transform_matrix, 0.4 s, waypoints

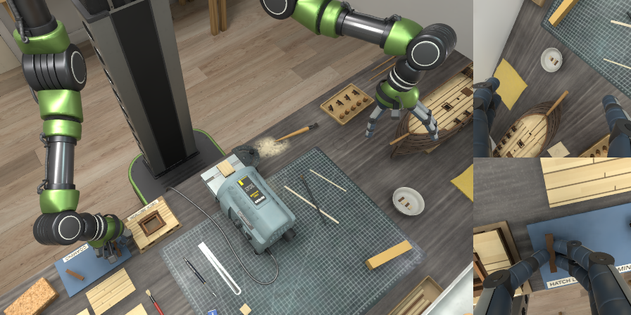R 396 -372 23, -1 -8 -100, -10 -99 8, 3, tips 0 -11 144, 12 9 147, -12 9 146. L 657 353 253, 45 12 -88, -75 -49 -45, 126, tips 0 75 145, 12 -74 147, -12 -74 147. Base. Camera 809 -265 934, -42 31 -85, 59 81 0
right matrix: 0.995 -0.098 -0.008 0.396 -0.098 -0.992 -0.080 -0.372 0.000 0.080 -0.997 0.023; gripper: 0.003; thumb: 0.000 -0.011 0.144; index: 0.012 0.009 0.147; middle: -0.012 0.009 0.146
left matrix: 0.484 -0.748 0.454 0.657 -0.865 -0.487 0.121 0.353 0.131 -0.452 -0.882 0.253; gripper: 0.126; thumb: 0.000 0.075 0.145; index: 0.012 -0.074 0.147; middle: -0.012 -0.074 0.147
base: 0.000 0.000 0.000

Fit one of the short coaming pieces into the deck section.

right matrix: 0.996 -0.087 0.013 0.397 -0.086 -0.993 -0.083 -0.358 0.020 0.082 -0.996 0.055; gripper: 0.000; thumb: 0.000 0.009 0.134; index: 0.012 -0.008 0.138; middle: -0.012 -0.007 0.139
left matrix: 0.484 -0.748 0.454 0.658 -0.865 -0.487 0.121 0.353 0.130 -0.452 -0.883 0.253
